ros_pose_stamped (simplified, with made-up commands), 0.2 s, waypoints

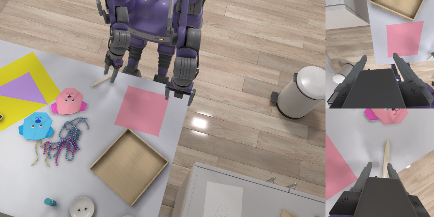R 331 -99 792, 30 -23 -93, -61 -79 0, 46. L 440 254 964, 0 0 -100, 0 -100 0, 80. Camera 951 288 2009, -40 -7 -91, -27 96 4
right_pose: {position: {x: 0.3308, y: -0.0990, z: 0.7921}, orientation: {x: 0.928, y: -0.319, z: 0.180, w: 0.061}}
right_gripper: {position: 0.0460}
left_pose: {position: {x: 0.4400, y: 0.2536, z: 0.9639}, orientation: {x: -1.000, y: 0.000, z: -0.001, w: 0.000}}
left_gripper: {position: 0.0800}

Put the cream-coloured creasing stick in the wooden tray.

right_pose: {position: {x: 0.3253, y: -0.1161, z: 0.7821}, orientation: {x: 0.925, y: -0.329, z: 0.179, w: 0.062}}
left_pose: {position: {x: 0.4398, y: 0.2535, z: 0.9640}, orientation: {x: -1.000, y: 0.000, z: -0.001, w: 0.000}}
